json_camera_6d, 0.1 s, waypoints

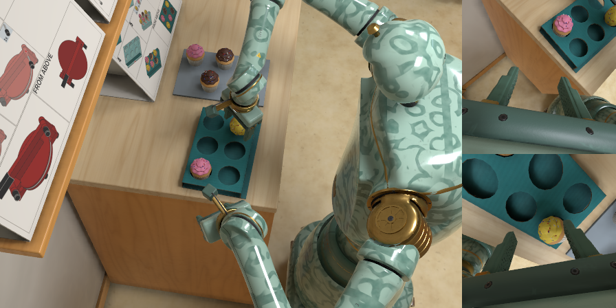R 18 -75 1479, -9 42 90, -62 -73 29, 70. L -38 137 1287, -30 -6 95, 89 -38 26, 60. Base. Camera 1326, 2 -53 -85
{"right": {"position": [0.018, -0.075, 1.479], "rotation": [-0.781, 0.533, -0.325, -0.619, -0.732, 0.286], "gripper": 0.070}, "left": {"position": [-0.038, 0.137, 1.287], "rotation": [-0.346, -0.924, -0.166, 0.889, -0.379, 0.258], "gripper": 0.060}, "base": [0.000, 0.000, 0.000]}

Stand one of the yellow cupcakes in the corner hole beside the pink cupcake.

{"right": {"position": [0.018, -0.075, 1.479], "rotation": [-0.694, 0.664, -0.279, -0.719, -0.656, 0.229], "gripper": 0.070}, "left": {"position": [-0.038, 0.137, 1.287], "rotation": [-0.350, -0.921, -0.169, 0.885, -0.385, 0.262], "gripper": 0.060}, "base": [0.000, 0.000, 0.000]}
